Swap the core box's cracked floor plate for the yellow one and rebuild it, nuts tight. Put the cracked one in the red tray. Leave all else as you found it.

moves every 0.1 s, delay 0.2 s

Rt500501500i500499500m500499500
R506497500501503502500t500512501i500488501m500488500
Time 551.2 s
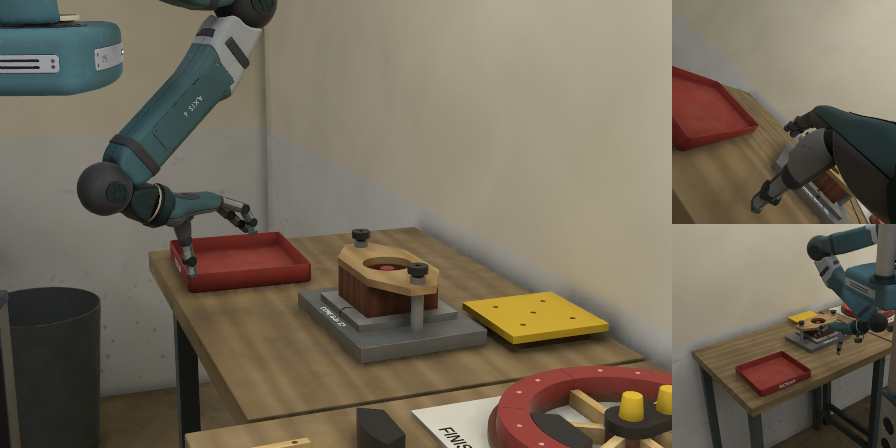C514 R454599615534588533570453553096t515488623i521606624m504606625e466503619

R515492501501506506500t500511501i500490501
R524488502502509510500t500507501m500490500
R529486503503511512500m500500499
R531484503503512513500t500509501i500494501m500498500
R532483502503512513500t500501500i500499500m500499500
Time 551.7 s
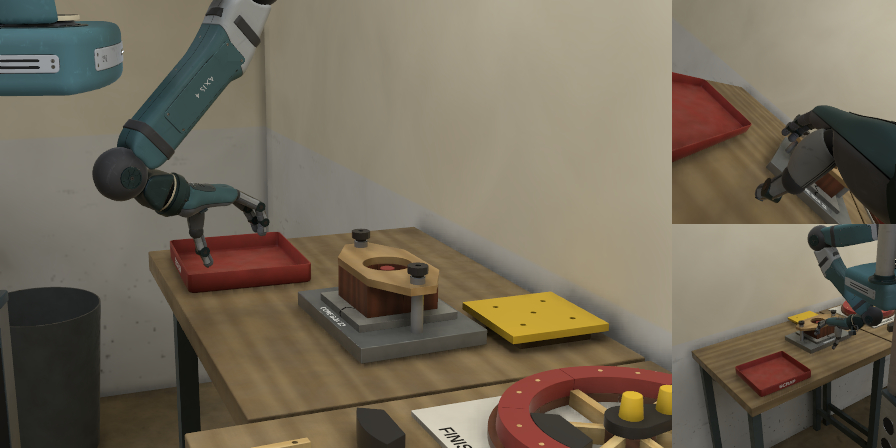C514 R460596615528590532579459545081t515498624i521595625m504595625e469494617

R532483502503513512500t500512501i500493501m500495501
R533484502504513512500t500499499i500501499m500499500
R533484502504513512500t500509500i500495500m500496500
R533484501503512512500t500494499i500503499m500501500
R533483501503512512500
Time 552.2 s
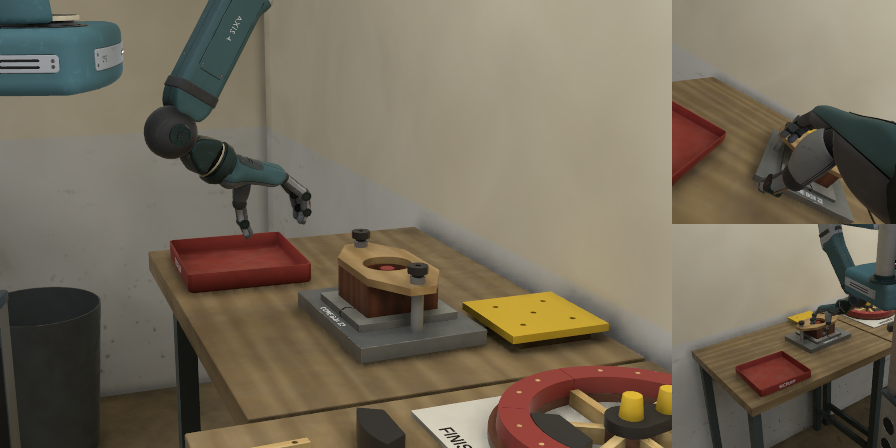C514 R476588617515593533594477523071t515505625i521590626m504592625e474468609

R534483501503513512500
R531485502503512511500
R525488501503510509500
R516492500502506506500
R508496499
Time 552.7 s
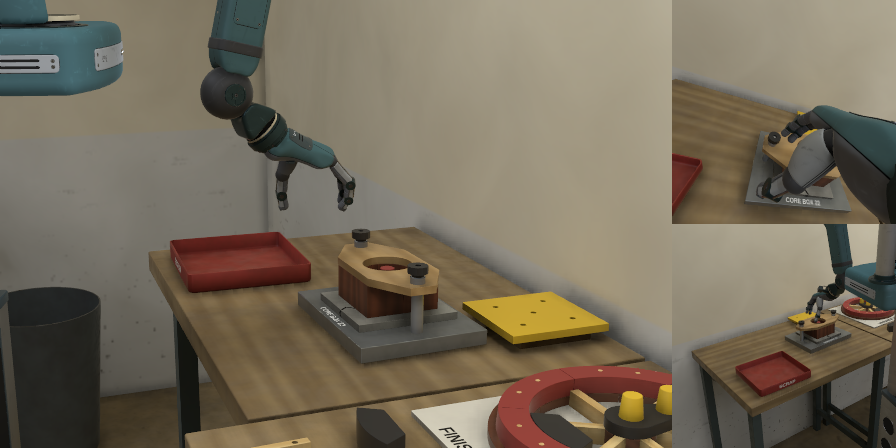C514 R492580619503593537600496501077t515501624i521593625m504593626e471447600

hold
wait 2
R499500500500500500500
R503500498499500500500
R518500490495499498500
R535500482491497497500
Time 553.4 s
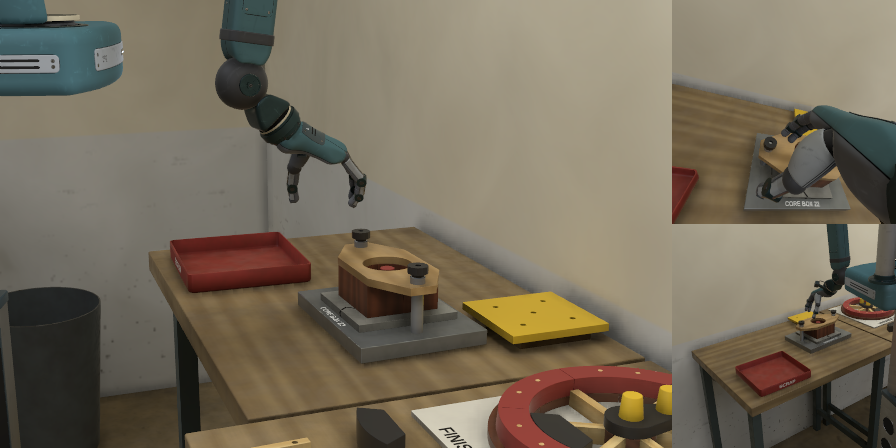C514 R495578618501592538600500497077t515500624i521593625m504593626e470443598

R547499476488496496500
R551499473487495496500
R552499471487494497500
R552499471486494497500
R553499471487493497500
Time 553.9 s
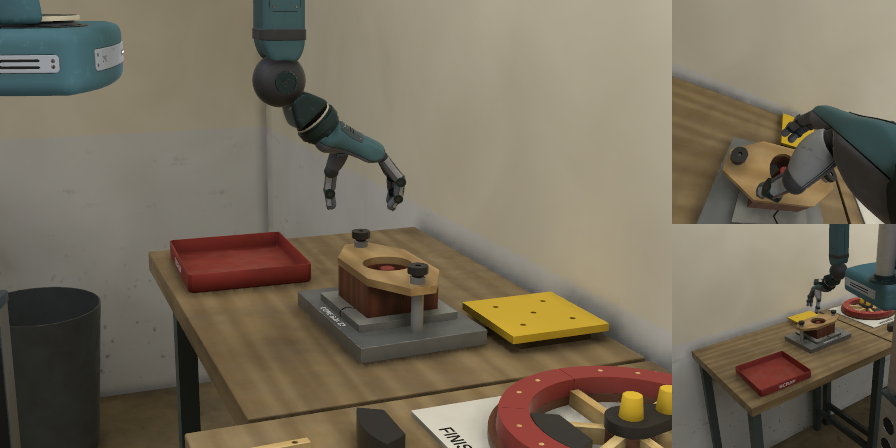C514 R512578609504597524600495503077t515500624i521593625m504593626e473442589

R553499471487492498500
R552499471486491498500
R552499471486491498500
R552500471487491499500
R552502471488491499500
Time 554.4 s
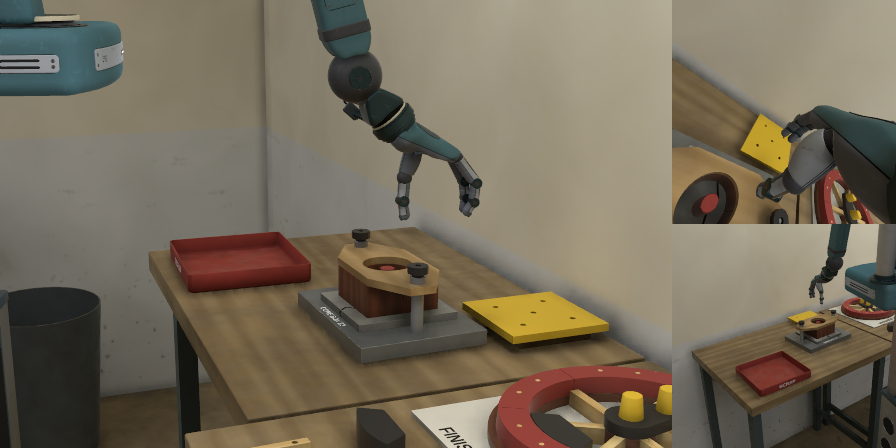C514 R539578594506600501598494518077t515500624i521593625m504593626e477445579

R552507472489492499500
R550513473491493499500
R548522475493496499500
R544528477496499499500
R537530481498501500500
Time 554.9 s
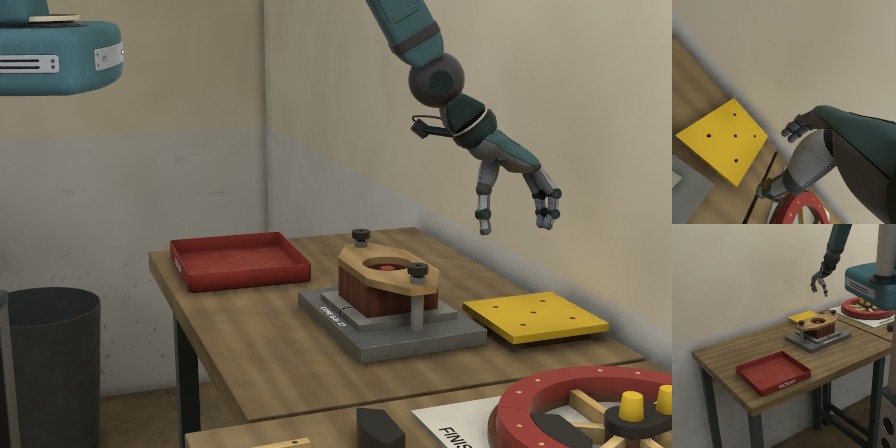C514 R566581579508598481594499534077t515500624i521593625m504593626e483458572

R527525486500502499500
R514515493
hold
R500501501
hold
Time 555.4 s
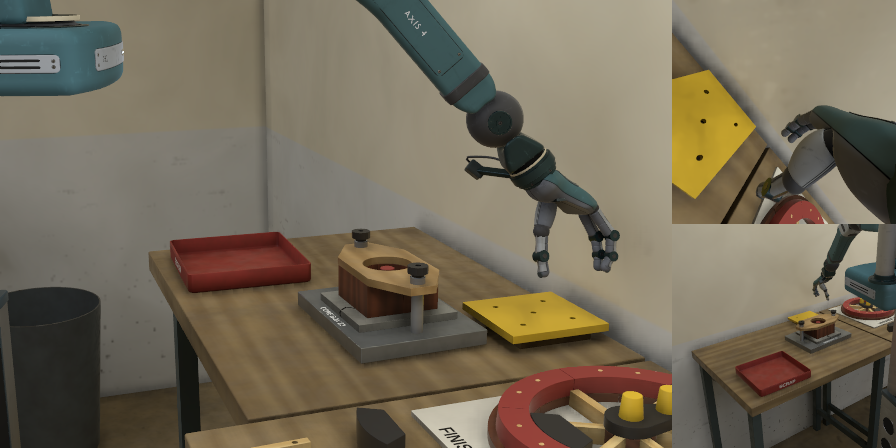C514 R583593571507597477594501533077t515500624i521593625m504593626e488481568

R500501500
R500505500e500506500
R500514500e500514500
R500522500e500522500
R500526500e500526500
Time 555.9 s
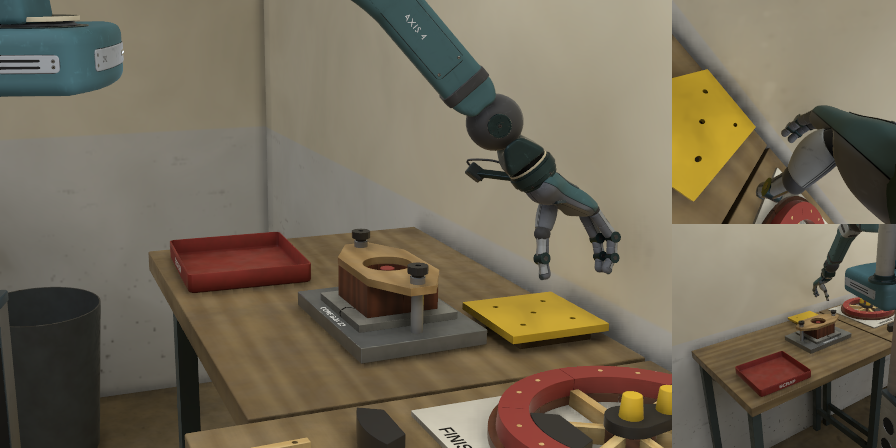C514 R583594571508597477594500533077t515500624i521593625m504593626e488483568

R500527500e500527500
R500523500e500524500
R500516500e500517500
R500508500e500508500
hold
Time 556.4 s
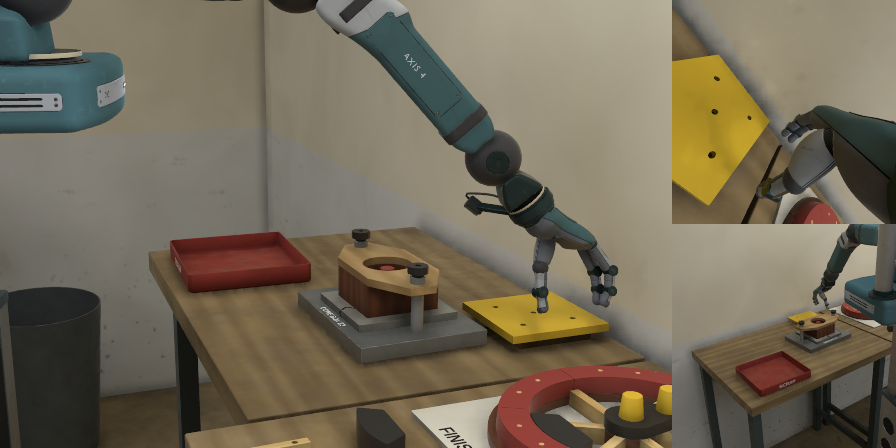C514 R583607571508597477594500533077t515500624i521593625m504593626e488495568

hold
hold
hold
R500513500
R500524499
R500530499500501501500
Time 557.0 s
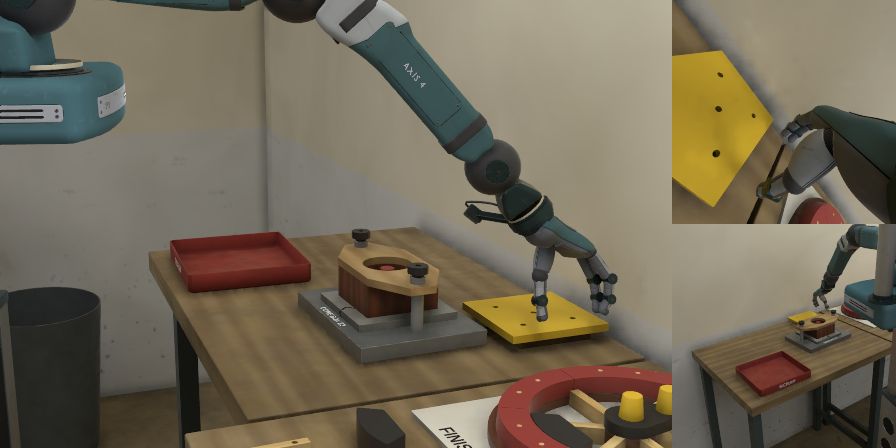C514 R583609571508597477594500533077t515500624i521593625m504593626e488497568

R500526499
R499518502
R498509505501500500500
R497504509
R496501512502500500500
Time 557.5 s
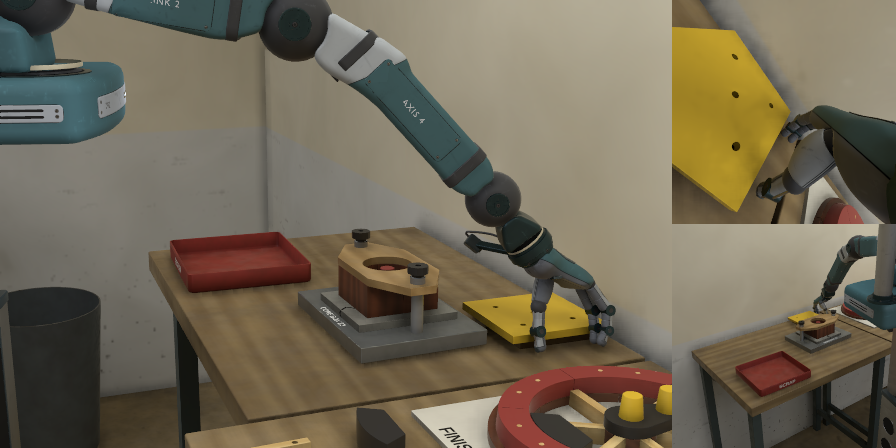C514 R583621571507597478595501532077t515500624i521593625m504593626e487510568

R494500515502500500500
R493500516502501501500
R493500518503501501500
R492500522503501501500
R490500527504501501500
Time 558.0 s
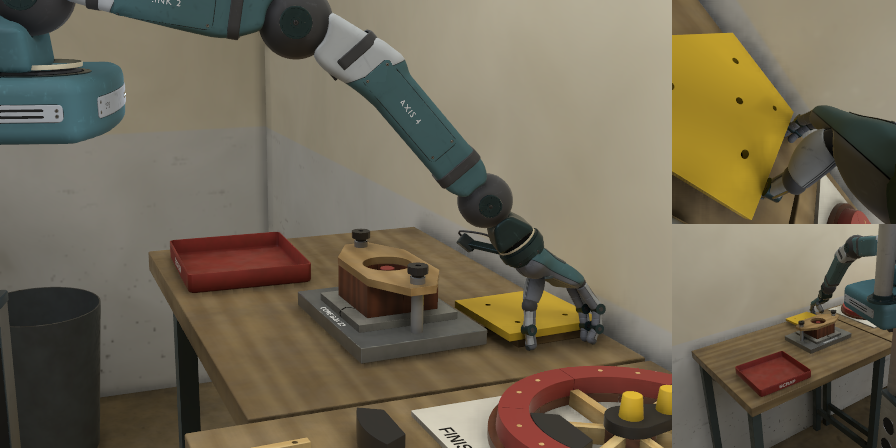C514 R580622577506598481595500532077t515500624i521593625m504593626e487509571

R487500531505501502500
R486500533505501502500i500501501
R487500532505501502500
R487500532505502502500
R487500533505502502500
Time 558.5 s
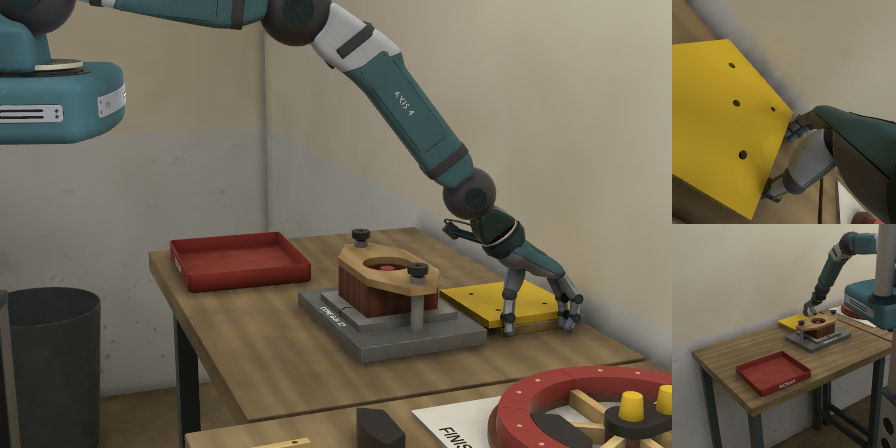C514 R575622591504599488595500530077t515500624i521593625m504593626e487505577

R487500533505501501500i501499500
R487500534505501501500
R487500533505501501500i501499499
R486500533505502502500
R486500533505502502500
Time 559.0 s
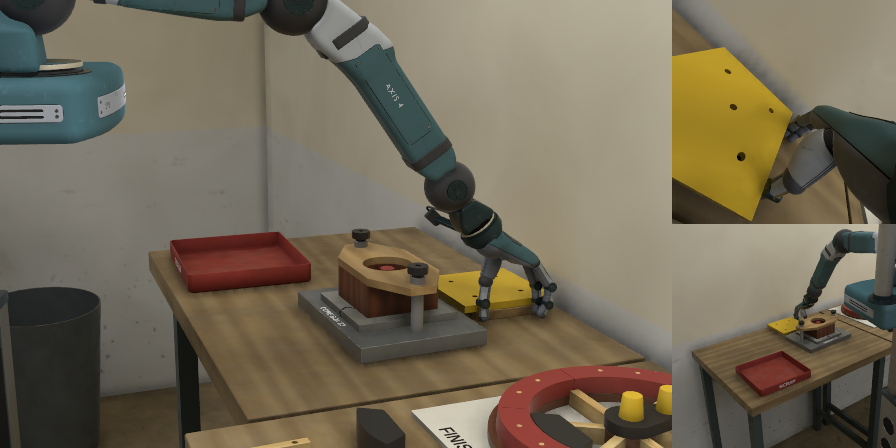C514 R568622608501600496596500527078t515500624i521593626m504593626e485502585

R487500533505501501500
R488500531505501501500i500501500
R489500527504501501500
R492500521503501501500
R494499515502501501500
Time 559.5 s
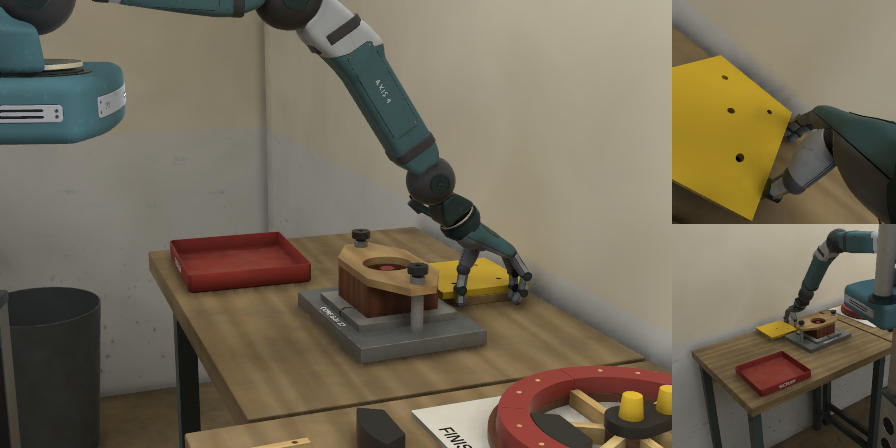C514 R562622624499600505597500525077t515500624i522593625m504593626e483501593

R497496505
R500491498
R501482495
R501475496
R501470497
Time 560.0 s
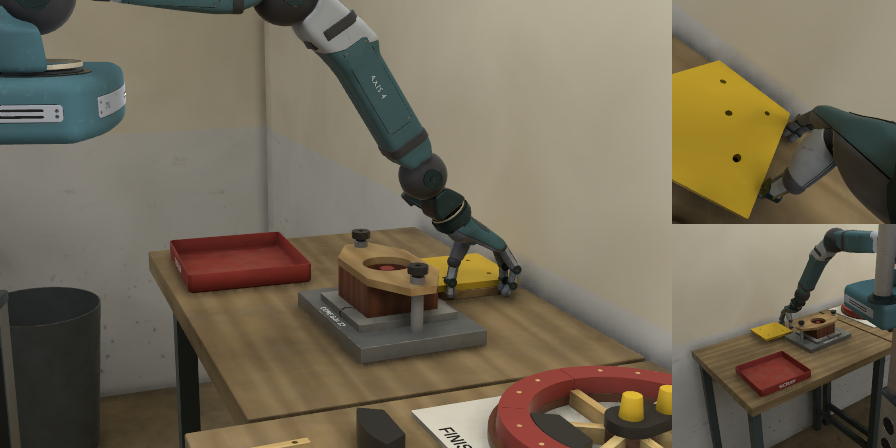C514 R559620630497600508597501524078t515500624i521594625m504593626e482499596

R500471498
R500481498
R500492499
hold
hold
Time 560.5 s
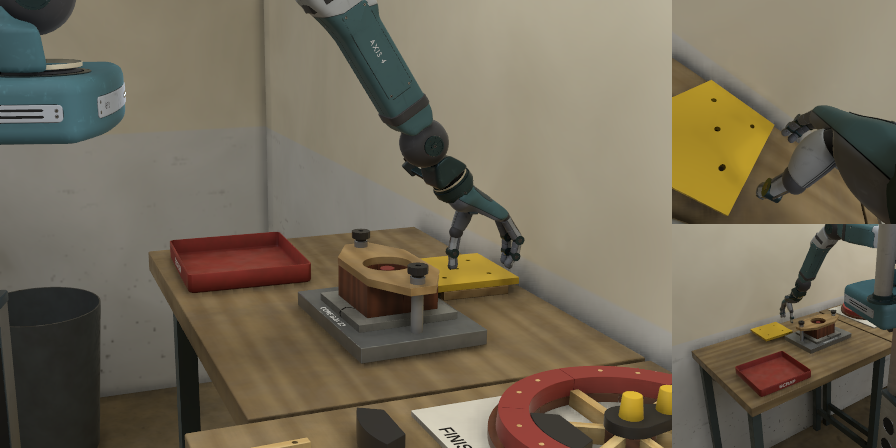C514 R559607629498600508597500524078t515500624i521594625m504593626e481486595

R500513501500499500500
R501526501
R502532501
R502529501
R499522502501500499500
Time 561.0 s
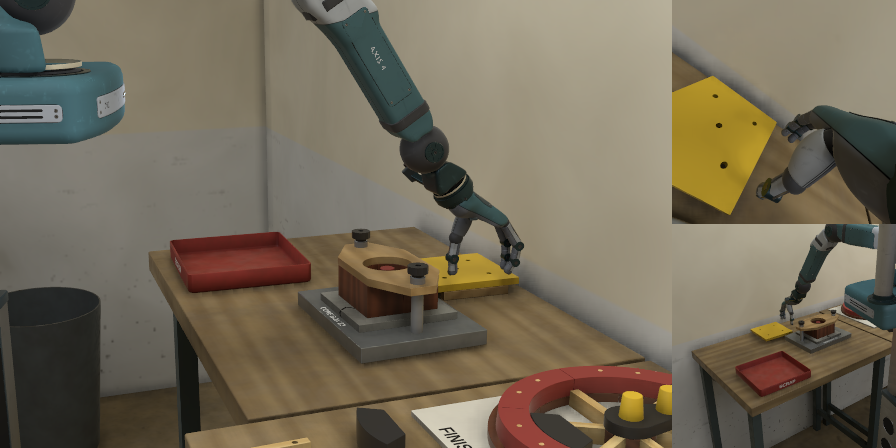C514 R559612629497600508597501524078t515500624i521594625m504593626e482491595

R498514504502501499500
R497506506503502500500
R497502507504504501500
R495500507505505501500
R495500505505506501500
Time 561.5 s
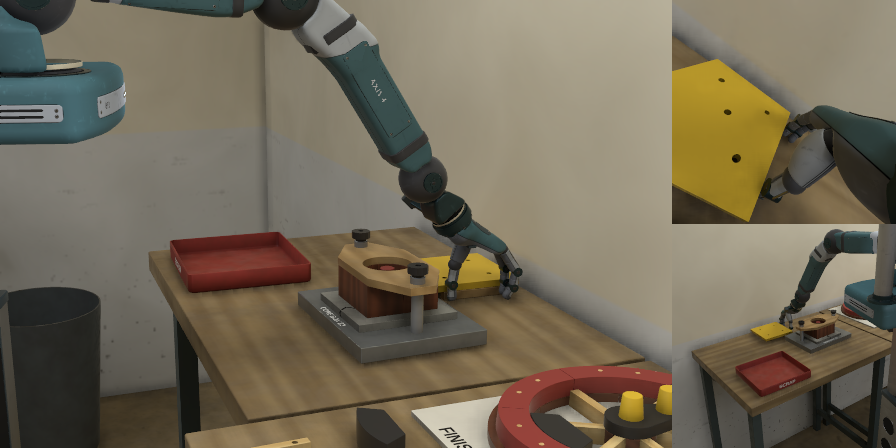C514 R559622631498599510597500523078t515500624i521594625m504593625e482501596

R497497501503504501500
R500491496
R501482495
R501475496
R501470498
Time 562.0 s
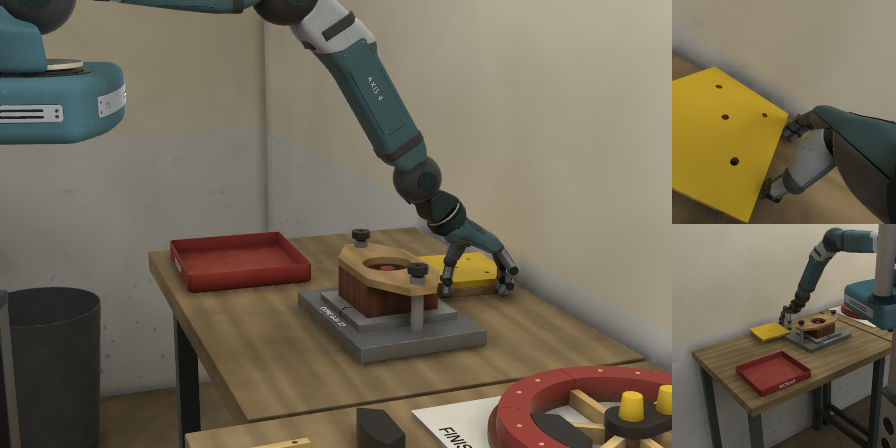C514 R558620632498599516599500516078t515500624i521594625m504593625e482498596

R501470498
R500480498
hold
hold
R501501500500500500500
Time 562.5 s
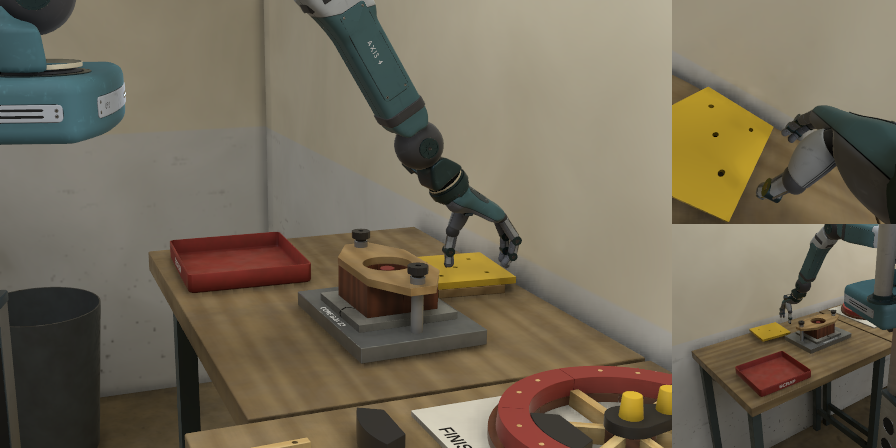C514 R558607631498599516599500515078t515500624i521594625m504593625e481486595

R500497500
R500483500
R500466500
R500454500
R500450500
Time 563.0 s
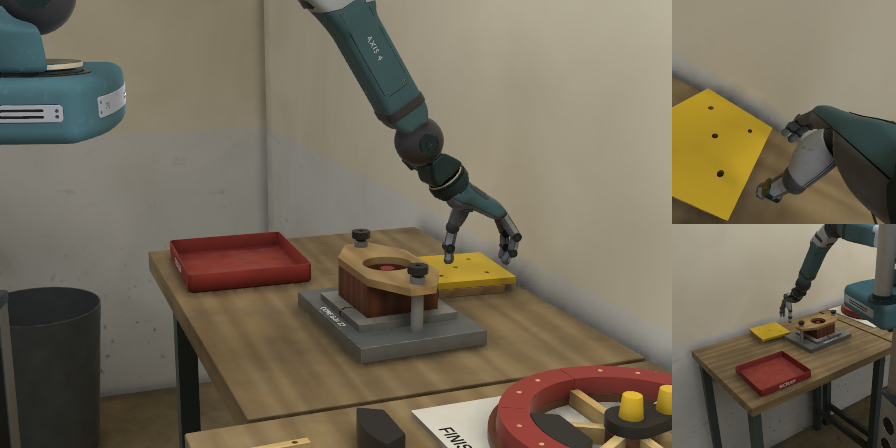C514 R558605631498599516599500515078t515500624i521594625m504593625e481484595

R500454500
R500464500
R500480500
R500493500
hold
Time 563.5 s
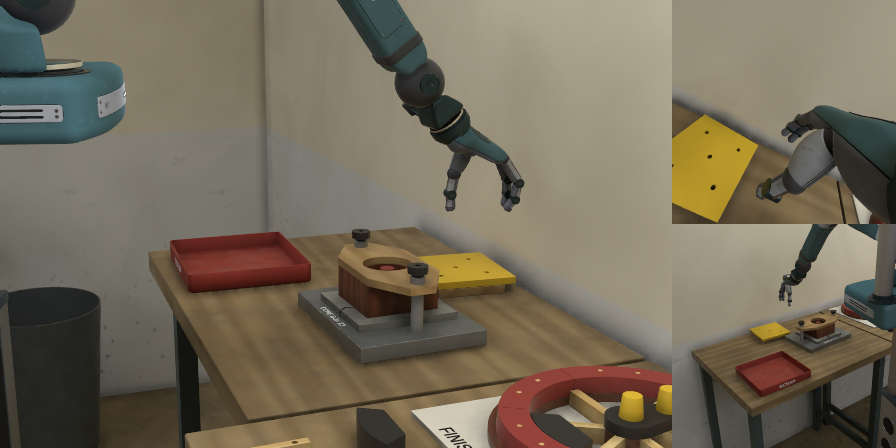C514 R558582630498599516599499515078t515500624i521594625m504593625e476466593

hold
B499500497
B495500490
B489500478
R499499499 B483501465
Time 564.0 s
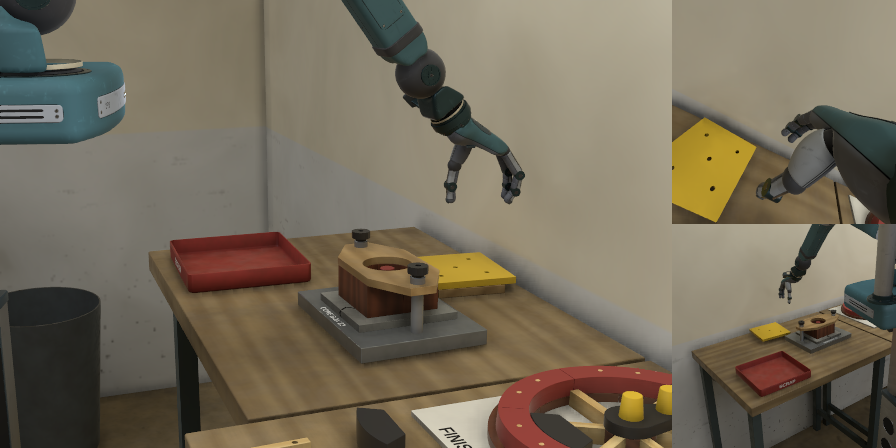C514 R558580630498599516599500515078t515500624i521594625m504593626e475464593

R499499498 B477501453
B472501445
B468502437
R499499500 B465502429
B463503423
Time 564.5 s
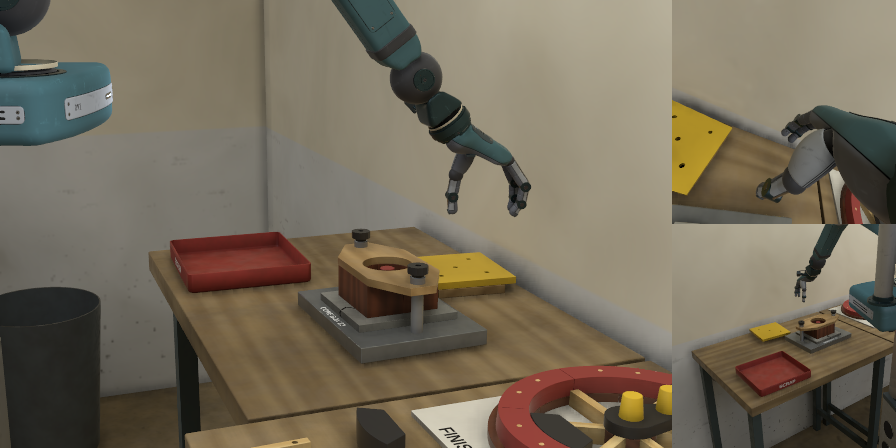C514 R556581607500599516600500502078t515500624i521594625m504593626e469464581

R500499499 B461503421
B459503418
B459503420
R499500500500500500500 B460503420
B462503423
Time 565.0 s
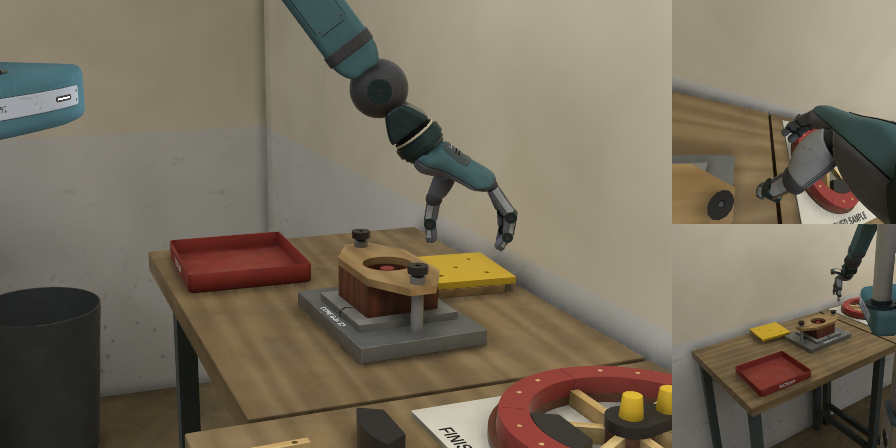C514 R542580560504599515597500475078t515500624i521594625m504593625e451464560

B465503429
B469502437
B473502447
R501500501 B478501456
B483501466
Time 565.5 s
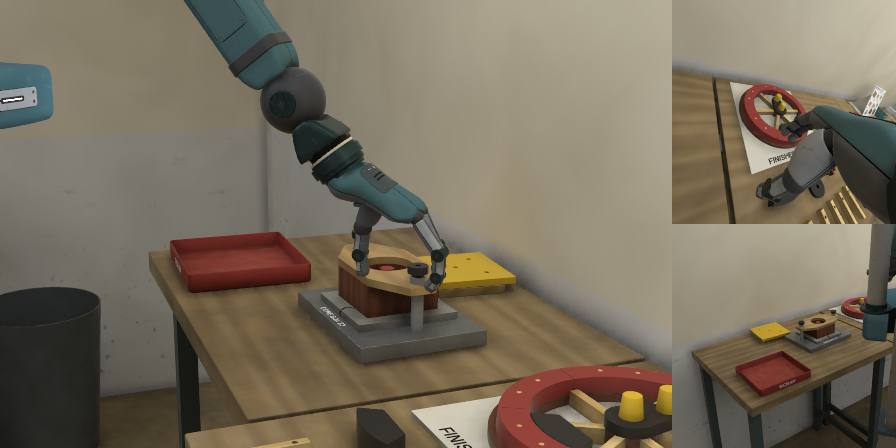C514 R516580521508599513586500450078t515500624i521594625m504593625e428464544

B489501478
R501500500 B494501489
R501500501
hold
hold
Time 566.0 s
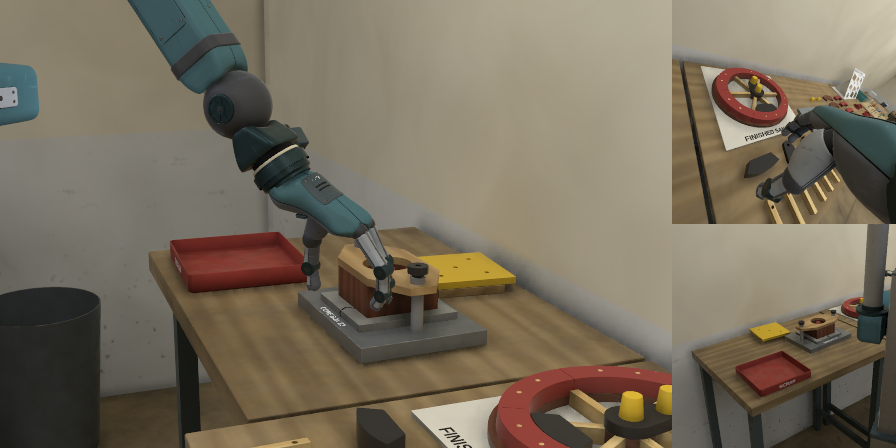C514 R503580508509599512581500441078t515500624i521594625m504593626e418464540

hold
hold
hold
B500500500
Rt500499500i500501500m500501500
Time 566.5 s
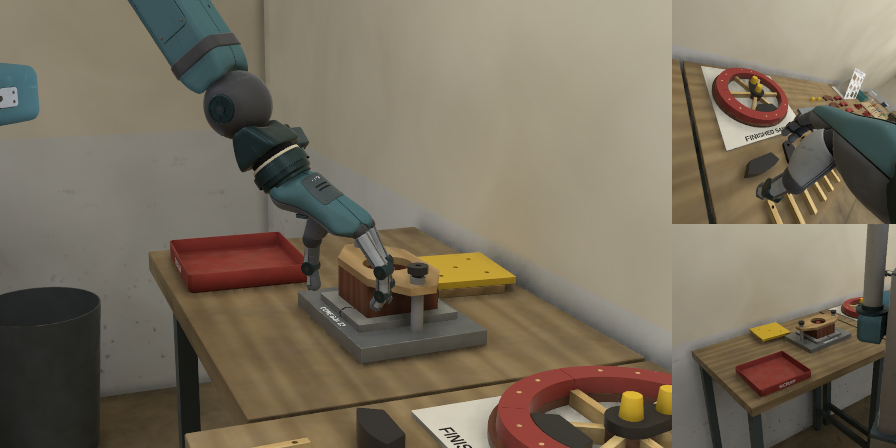C514 R503580508509599513581500441078t515500624i521594625m504593625e418464540

Rt500496500i501505501m501504500
Rt500492500i502509500m501508500
Rt500490499i502510499m502511500
Rt500492499m502510500
hold
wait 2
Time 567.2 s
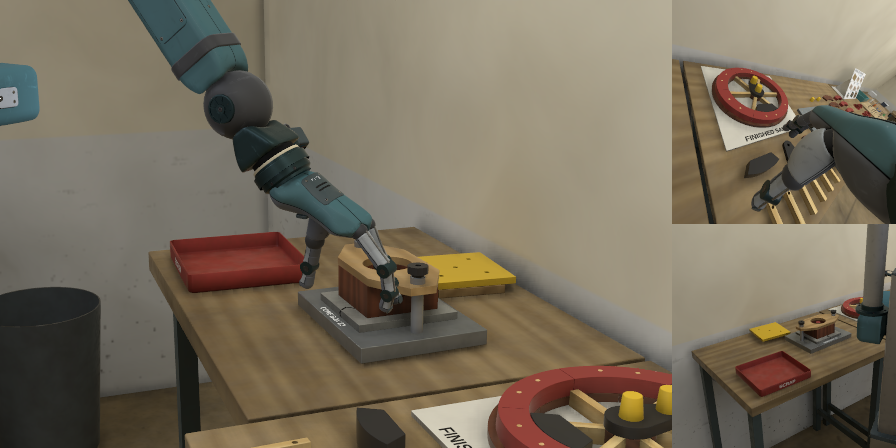C514 R503580508509599513581500441096t515489623i524605624m506605626e418464540

R502499519501498499500t500506501i500497501m500496500
R504498539502496499500t500516501i500489501m500488500
R505496553502495498500
R506496557502495498500t500512500i500488500m500489500
R506497558503494498500t500512500i500490500m500489500
R506497559503494498500t500514500i500489500m500489500
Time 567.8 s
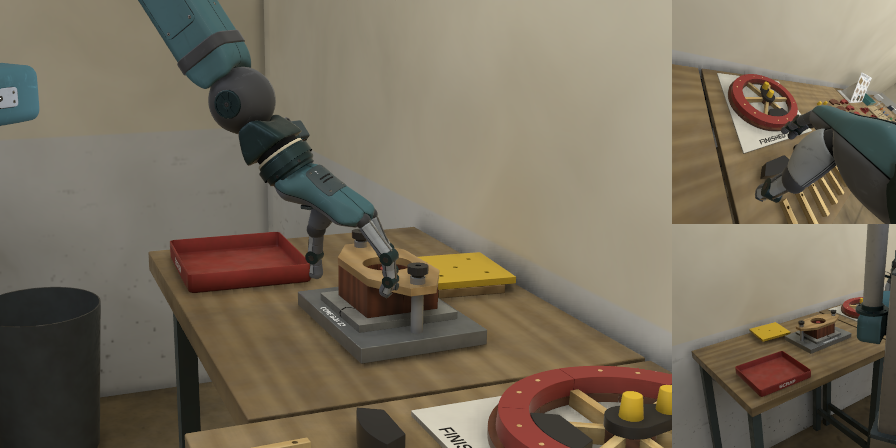C514 R504579521510598515583499445080t515501625i523596626m507597626e419462546

R505497560503494498500t500507500i500489500m500488500
R505496560503494498500t500505500i500489500m500488500
R503497560503493499500t500503500i500495500m500495500
R500498560503493499500i500495500m500495500
R496499560504494499500t500503500
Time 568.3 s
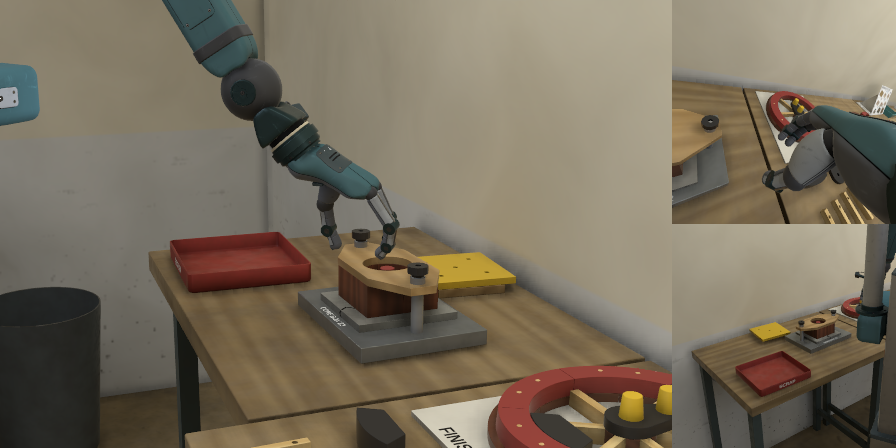C514 R507578551512597521589499454050t515515624i523580626m507580626e421458559

R493498560504494499500t500504499i500496499m500495499
R491498559504494499500t500499500i500499500m500499500
R489499559504493499500t501500500
R486500559504493499500t500499500m500501500
R485500559504493499500
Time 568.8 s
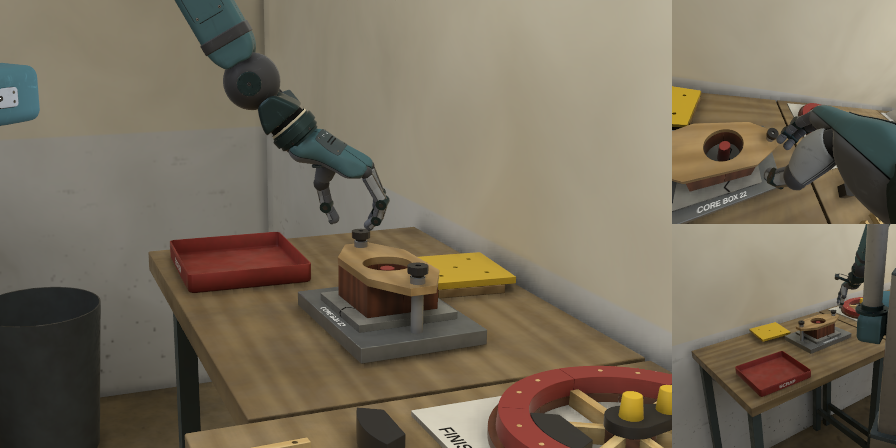C514 R505577581511595528593499464040t515519624i523574625m507574625e420456573

R485500558504493499500
R485500557504493499500
R487500550503494500500
R490500541503495500500
R494500525
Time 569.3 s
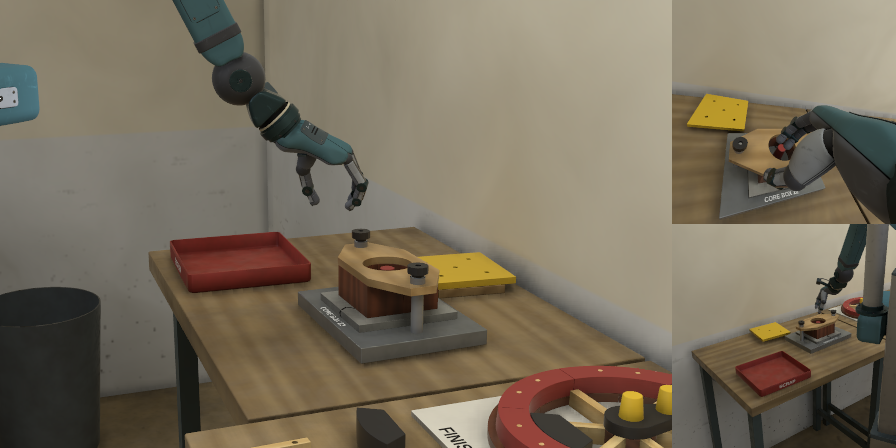C514 R498577610509593535597499476042t515518624i523575626m507575625e418454587

hold
hold
hold
R501494501502501499500
R504490501504504498500
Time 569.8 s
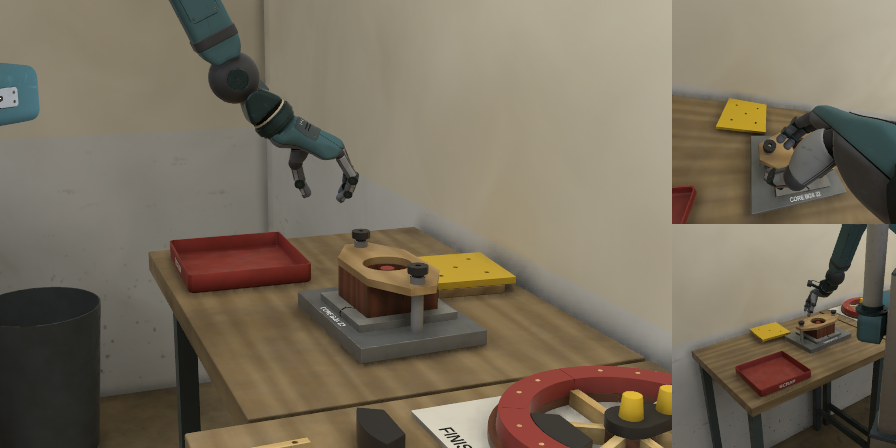C514 R495577621508592537598500480042t515518624i523575626m507575625e417455592

R507491500507507497500
R510497500510509496500
R513501501513511495500
R515502502514511494500
R514502501515511494500
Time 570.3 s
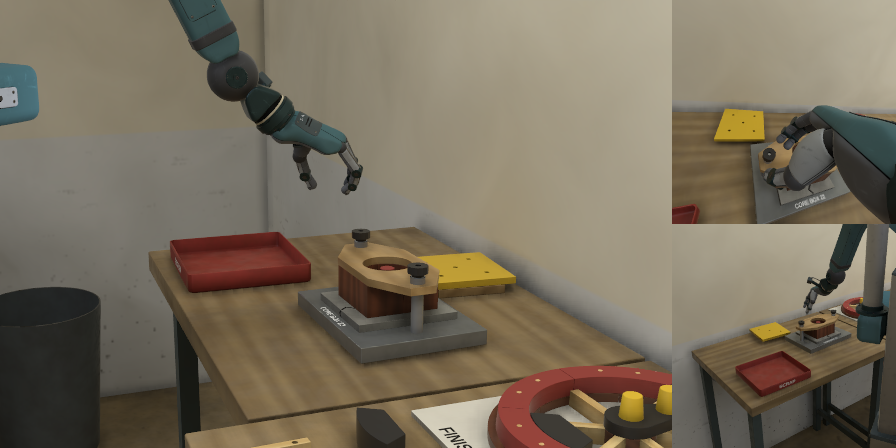C514 R498574622515588545596498472042t515518624i523575626m507575625e417454591

R514504501515510494500
R513515501515510494500
R513526501514509494500
R509534500510506496500
R504533500
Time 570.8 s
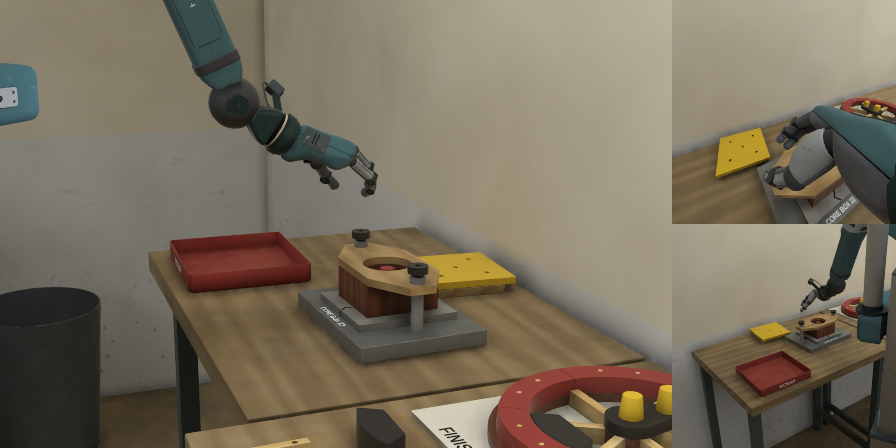C514 R506576624533572561589499454042t515518624i523575626m507575625e422463592

R500522499
hold
hold
hold
R500506500
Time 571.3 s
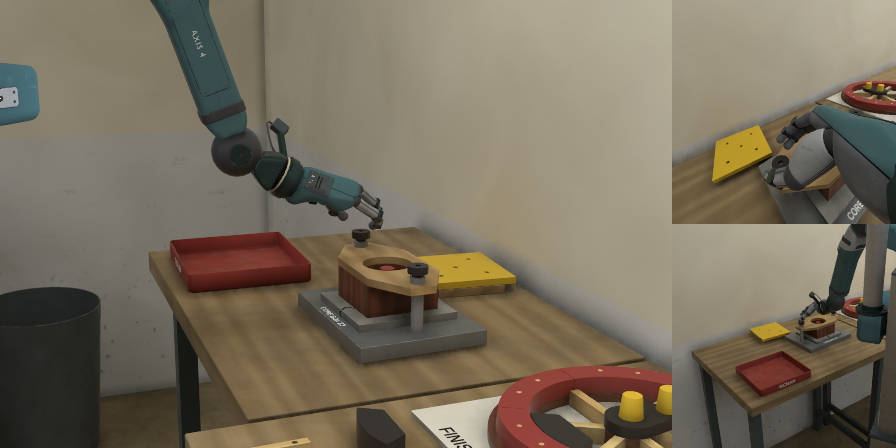C514 R509588624539565565586500449042t515518624i523575626m507575625e427477593

R500513500501500500500
R499516499
R499514499
R500509499
hold
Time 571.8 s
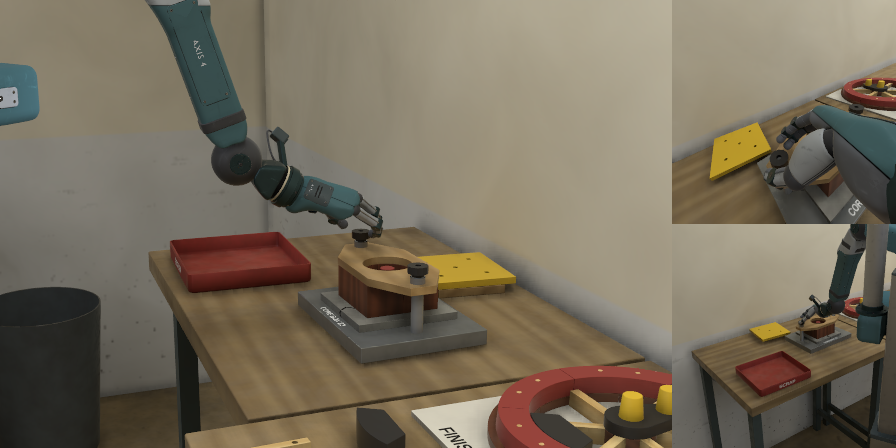C514 R509592624539564566586500449042t515518624i523575626m507575625e427480593

R500500500500500500500
Rt500505500i500493500m500494500
Rt500512500i500487500m500488500
Ri500487500m500488500
Rt500510500i500499499m500496500
